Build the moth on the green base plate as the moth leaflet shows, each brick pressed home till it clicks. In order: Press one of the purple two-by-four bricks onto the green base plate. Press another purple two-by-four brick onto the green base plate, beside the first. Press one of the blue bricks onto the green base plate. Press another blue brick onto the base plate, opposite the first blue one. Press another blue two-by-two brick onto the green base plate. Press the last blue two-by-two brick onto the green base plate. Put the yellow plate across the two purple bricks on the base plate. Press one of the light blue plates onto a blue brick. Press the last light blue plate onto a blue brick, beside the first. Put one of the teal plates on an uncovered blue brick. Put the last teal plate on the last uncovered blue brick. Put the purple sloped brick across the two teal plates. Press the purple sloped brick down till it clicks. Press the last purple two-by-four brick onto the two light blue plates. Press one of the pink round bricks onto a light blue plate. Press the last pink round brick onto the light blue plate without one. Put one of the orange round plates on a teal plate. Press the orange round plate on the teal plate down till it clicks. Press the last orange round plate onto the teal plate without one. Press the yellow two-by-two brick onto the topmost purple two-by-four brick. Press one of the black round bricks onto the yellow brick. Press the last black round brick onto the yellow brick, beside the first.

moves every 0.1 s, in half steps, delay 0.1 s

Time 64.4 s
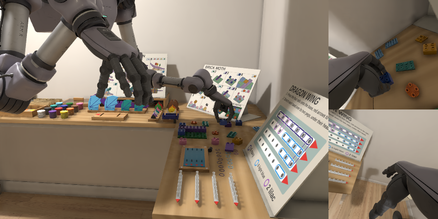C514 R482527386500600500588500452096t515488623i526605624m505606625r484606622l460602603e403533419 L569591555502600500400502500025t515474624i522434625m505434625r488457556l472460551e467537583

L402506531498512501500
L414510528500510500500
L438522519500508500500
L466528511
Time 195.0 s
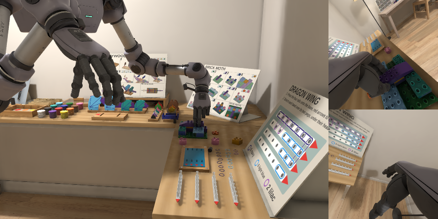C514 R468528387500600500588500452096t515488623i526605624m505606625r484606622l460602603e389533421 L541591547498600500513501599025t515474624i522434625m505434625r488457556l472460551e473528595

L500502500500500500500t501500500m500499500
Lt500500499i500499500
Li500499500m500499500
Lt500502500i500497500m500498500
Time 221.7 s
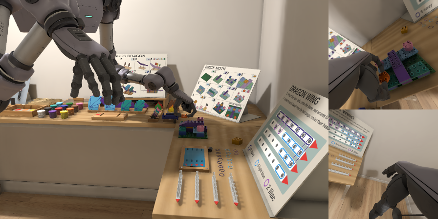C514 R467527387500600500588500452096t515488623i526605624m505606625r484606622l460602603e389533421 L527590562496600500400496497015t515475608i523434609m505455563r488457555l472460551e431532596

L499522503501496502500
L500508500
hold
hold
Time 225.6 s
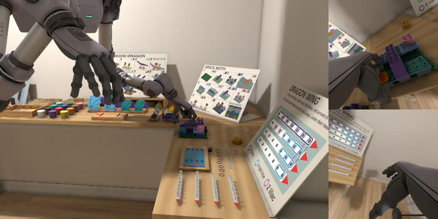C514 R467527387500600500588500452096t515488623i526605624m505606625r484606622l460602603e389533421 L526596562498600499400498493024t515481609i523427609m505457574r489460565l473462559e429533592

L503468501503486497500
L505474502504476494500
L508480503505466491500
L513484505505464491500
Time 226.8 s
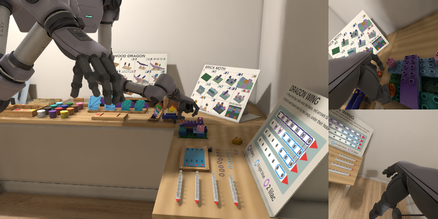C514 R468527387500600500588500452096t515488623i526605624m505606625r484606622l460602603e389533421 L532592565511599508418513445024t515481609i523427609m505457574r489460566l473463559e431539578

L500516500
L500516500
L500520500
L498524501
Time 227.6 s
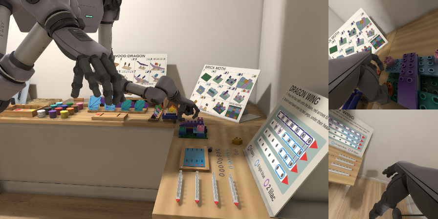C514 R468528387500600500588500452096t515488623i526605624m505606625r484606622l460602603e389533421 L532594565509599507417512445023t515479607i523427609m505457574r489460566l473463559e431539578

L498482501
L502476499t502502502
L502484499t499500499
L500494500500500500500
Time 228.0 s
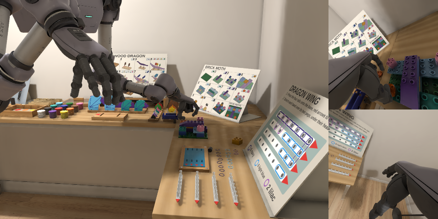C514 R468527387500600500588500452096t515488623i526605624m505606625r484606622l460602603e389533421 L532591565511599508418513445025t517481610i523427609m505457574r489460566l473463559e431539578

hold
Lt499500499
L502500504
L507500516500502500500
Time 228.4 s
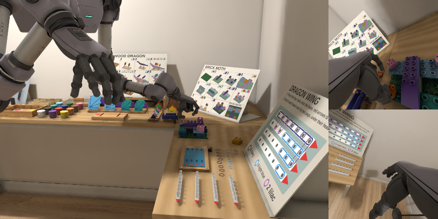C514 R468527387500600500588500452096t515488623i526605624m505606625r484606622l460602603e389533421 L532590565510599508418513445024t516481608i523427609m505457574r489460566l473463559e431538578

L513500529501506502500
L516500536500516504500
L516500536499526507500
L517502538497532508500
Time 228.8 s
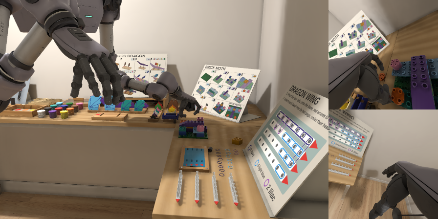C514 R468527387500600500588500452096t515488623i526605624m505606625r484606622l460602603e389533421 L535591572508599506412510454024t516481608i523427609m505457574r489460566l473463559e434536589

L519502542498534510500
L519504542498536510500
L519504537495536509500
L518508536495534509500
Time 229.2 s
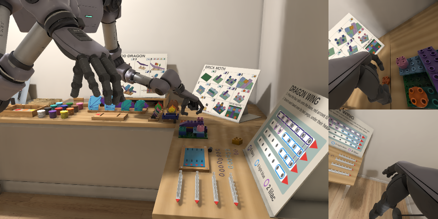C514 R468527387500600500588500452096t515488623i526605624m505606625r484606622l460602603e389533421 L538591579503600504404504474024t516481608i523427609m505457574r489460566l473463559e438530601

L515512533497530508500
L510518522498520505500
L503524512496510502500
L501518502498504501500
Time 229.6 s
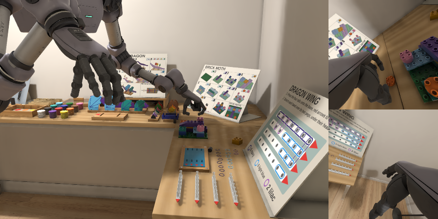C514 R468527387500600500588500452096t515488623i526605624m505606625r484606622l460602603e389533421 L541595584499600501400499492024t516481608i523427609m505457574r489460566l473463559e444522612

L500508500
hold
hold
L501518502499500498500
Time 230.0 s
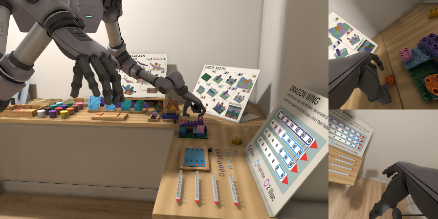C514 R468527387500600500588500452096t515488623i526605624m505606625r484606622l460602603e389533421 L541596584499600501400499493024t516481608i523427609m505457574r489460566l473463559e445523612

L502536504
L501544502499500498500
L500538500
L500524500
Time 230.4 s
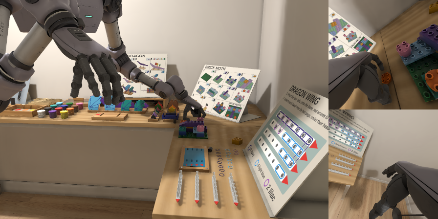C514 R467527387500600500588500452096t515488623i526605624m505606625r484606622l460602603e389533421 L541603585500600500400500493024t516481608i523427609m505457574r489460566l473463559e444526608

hold
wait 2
Lt500498500i500502500
Lt500494500i500505500
hold
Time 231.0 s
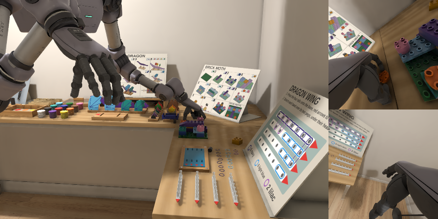C514 R468527387500600500588500452096t515488623i526605624m505606625r484606622l460602603e389533421 L541605585500600500400500493023t516480608i523428609m505457574r489460566l473463559e444527606

Li500505500
Li500505500
Lt500503500i500501500
Lt500497498i499506497m500500499r500500499l500500499
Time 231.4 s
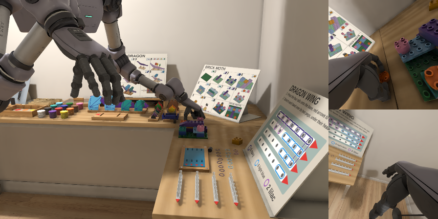C514 R468527387500600500588500452096t515488623i526605624m505606625r484606622l460602603e389533421 L541605585500600500400500493016t516476609i523433610m505457574r489460566l473463559e444527606

Lt501488496i499511494m500500497r500500497l500500498
Lt502482494i499515492l500500497
Lt502484495m500500497r500500497
Lt503482494i499516493m500500497r500500497l500500498
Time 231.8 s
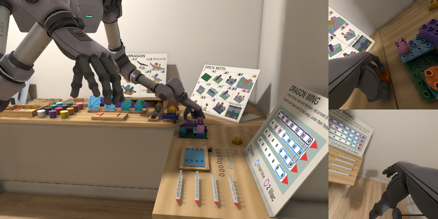C514 R468527387500600500588500452096t515488623i526605624m505606625r484606622l460602603e389533421 L541605585500600500400500493014t515475608i523435608m505457571r489460563l473463557e444527606

Lt503482493m500500497l500500498
Lm500500497r500500497l500500498
L500500500m500500497r500499497l500500498
L500482500
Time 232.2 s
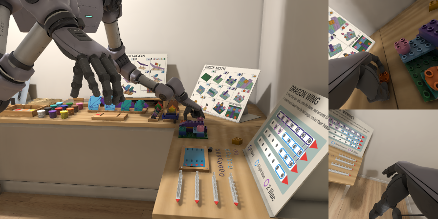C514 R468527387500600500588500452096t515488623i526605624m505606625r484606622l460602603e389533421 L541604585500600500400500493014t514475608i523435609m505457567r489460560l473463555e444527606

L499456498i499517491m500500497r500499498l500499498
L496430486
L488420468499498503500m500499498r500499498l500499498
L477436436
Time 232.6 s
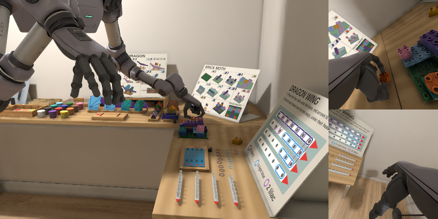C514 R468527387500600500588500452096t515488623i526605624m505606625r484606622l460602603e389533421 L541594583500600500400500493014t514474608i523434610m505457564r488458557l473462553e444522613

L468458409500498504500
L461482395m500499499r500499500l500499499
L461492388500498504500
L462500392
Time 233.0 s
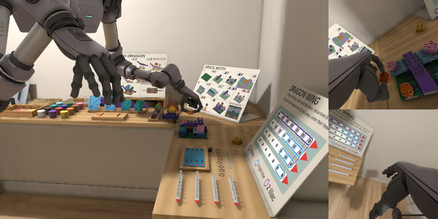C514 R467527387500600500588500452096t515488623i526605624m505606625r484606622l460602603e389533421 L534587565498600500400498491014t514474609i523435610m505455563r488457556l473461551e435533595

L462502392502498504500
L463510398
L468518409500500504500
L478530442499500503500
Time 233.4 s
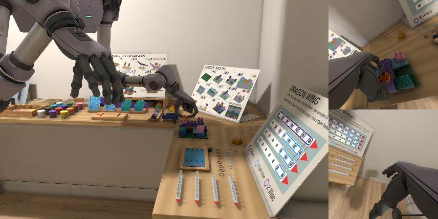C514 R467527387500600499588500452096t515488623i526605624m505606625r484606622l460602603e389533421 L526588543496600501401496490015t514474609i523435610m505455563r488457556l472461551e426540566

L491536475
L496528495
hold
hold
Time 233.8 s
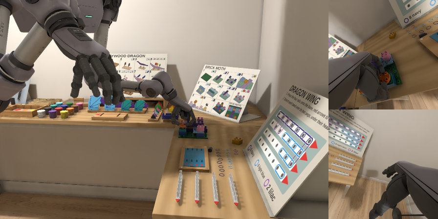C514 R467527387500600500588500452096t515488623i526605624m505606625r484606622l460602603e389533421 L524593538495600501401495490015t514474609i523435610m505455563r488457556l472461551e425540562

hold
L499502503490498493500t505482492l500499500
L499504503482496489500
L498506505485496491500
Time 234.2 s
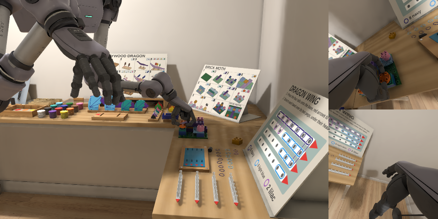C514 R468527387500600500588500452096t515488623i526605624m505606625r484606622l460602603e389533421 L524594538498600496401497489015t515474609i523435610m505455563r488457556l472460551e423539565

L501506502
L502506499
hold
L500504500
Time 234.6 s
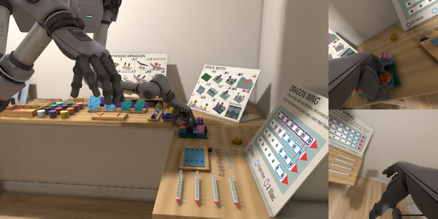C514 R468527387500600500588500452096t515488623i526605624m505606625r484606622l460602603e389533421 L524595538500600491401499488015t515474609i523435610m505455563r488457556l472460551e423539566

L500504500
L500504500
hold
hold
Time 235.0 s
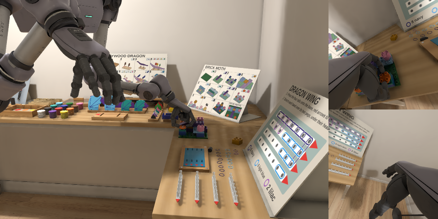C514 R468527387500600500588500452096t515488623i526605624m505606625r484606622l460602603e389533421 L524595538501600491401500488015t515474608i523435610m505455563r488457556l472460551e423539566

L500500500
L500498500
L498498501502504499500
L498498501504508498500
L498500501
L500502500
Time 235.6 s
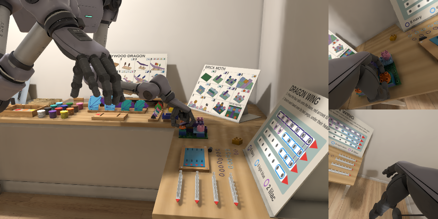C514 R467527387500600500588500452096t515488623i526605624m505606625r484606622l460602603e389533421 L524595538501600493400500491015t515474609i523435610m505455563r488457556l472460551e422539567

L500504500
L500504500
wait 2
L498508501t504478490i498520488
L498512501499500503500t504477489i498521487
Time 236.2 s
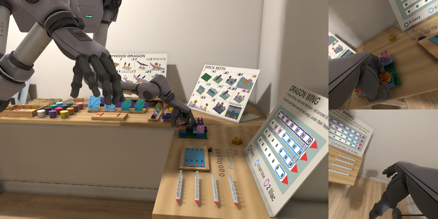C514 R467527387500600500588500452096t515488623i526605624m505606625r484606622l460602603e389533421 L524595538501600493400500491015t515475609i523435610m505455563r488457556l472460551e422539567

L498516501500500504500
L498520501501500506500
L496520500
L496520500500500504500
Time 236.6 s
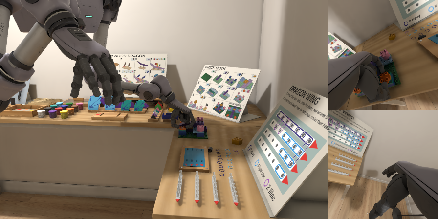C514 R468527387500600500588500452096t515488623i526605624m505606625r484606622l460602603e389533421 L524596538499600493400498491015t515475608i523435609m505455563r488457556l472460551e423539567

L496522500
Lt503477490
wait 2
L498510501502502504500t501488496i499512495
L498502501t500499500i500501500
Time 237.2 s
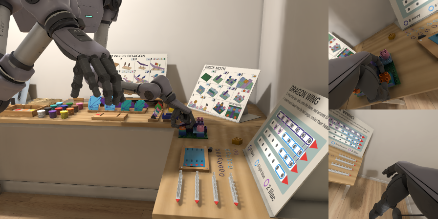C514 R468528387500600500588500452096t515488623i526605624m505606625r484606622l460602603e389533421 L524596538498600492400497491015t515475608i523435608m505455563r488457556l472460551e424539567

L498498501501500497500t500501500i500499500
L497498499501500493500
L497498499502500490500t500502500i500498500
L500498500500500491500t500502500
